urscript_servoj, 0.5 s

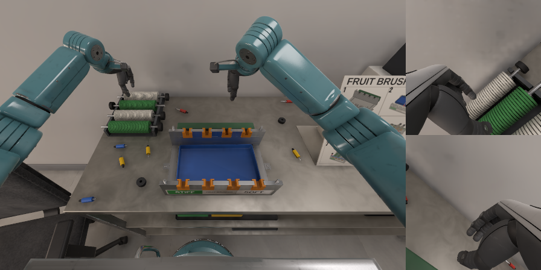R joints 73 20 -53 95 34 -98 53, 584 -100 1033, 0 0 -100, 100 -3 0, 30, tips 15 24 125, 21 69 126, 4 70 125. L joints 74 33 -49 65 47 -71 21, 682 294 982, -1 -1 -100, -100 0 1, 30, tips 15 -15 124, 15 -77 125, 6 -43 74. Torso joints 309. Base. Head 0 52. Camera 143 0 1358, 62 0 -78, 0 -100 0
servoj([1.2783, 0.3407, -0.9237, 1.6567, 0.5905, -1.7184, 0.9273]) # right
rq_move(176) # right
set_thumb([0.015, 0.024, 0.125]) # right
set_index([0.021, 0.069, 0.126]) # right
set_middle([0.004, 0.070, 0.125]) # right
servoj([1.2838, 0.5684, -0.8483, 1.1347, 0.8145, -1.2370, 0.3716]) # left
rq_move(176) # left
set_thumb([0.015, -0.015, 0.124]) # left
set_index([0.015, -0.077, 0.125]) # left
set_middle([0.006, -0.043, 0.074]) # left
set_torso([0.309])
set_base([0.000, 0.000, 0.0000])
set_head([-0.0015, 0.9009])

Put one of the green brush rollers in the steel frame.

rq_move(174) # right
set_thumb([0.015, 0.024, 0.124]) # right
set_middle([0.004, 0.069, 0.125]) # right
servoj([1.2210, 0.5349, -0.8554, 1.0527, 0.7800, -1.1181, 0.3510]) # left
rq_move(165) # left
set_thumb([0.015, -0.013, 0.124]) # left
set_index([0.015, -0.080, 0.125]) # left
set_middle([0.006, -0.043, 0.075]) # left
